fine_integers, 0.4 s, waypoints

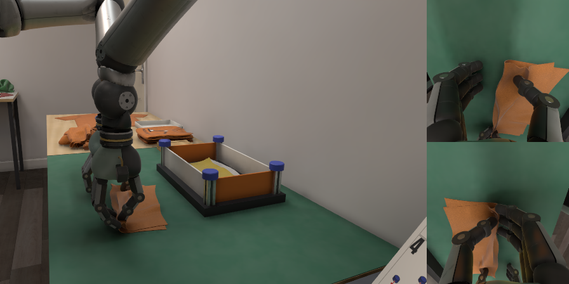R 328 -58 26, -2 0 -100, -100 -1 2, 1, tips 0 -10 144, 23 4 146, 0 9 147, -23 4 146. L 342 125 19, -3 0 -100, 100 -6 -3, 52, tips 0 36 145, 23 -34 147, 0 -34 147, -23 -34 147. Base. Camera 223 -684 330, 43 87 -23, 90 -44 4
32846,-5822,2635,22197,-22064,-278,91,0,-1002,14417,2303,427,14566,0,858,14710,-2303,412,14580,34209,12497,1935,-22678,-21431,435,5219,0,3603,14495,2303,-3378,14684,0,-3386,14677,-2303,-3380,14679,0,0,0

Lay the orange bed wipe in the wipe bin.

32853,-5802,2594,22195,-22061,-285,0,0,-504,14215,2303,388,14557,0,263,14503,-2303,439,14471,35505,12249,1774,-22689,-21405,507,5773,0,4102,14595,2303,-3379,14684,0,-3388,14677,-2303,-3388,14679,2,56,4
